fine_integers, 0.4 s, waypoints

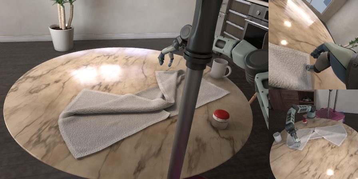R 843 582 805, 0 0 -100, -12 99 0, 32, tips 13 17 105, 17 61 105, 4 62 105, -10 62 102, -23 64 92. Camera -310 122 1337, 75 43 -50, 52 -85 5
84295,58230,80456,-1882,31337,55,3208,1273,1695,10451,1740,6142,10517,355,6183,10536,-1032,6226,10190,-2332,6406,9179

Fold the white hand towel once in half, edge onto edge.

83266,59719,79894,-4128,31141,48,3287,1248,1656,10435,1742,6135,10519,353,6139,10491,-1034,6264,10188,-2331,6363,9182
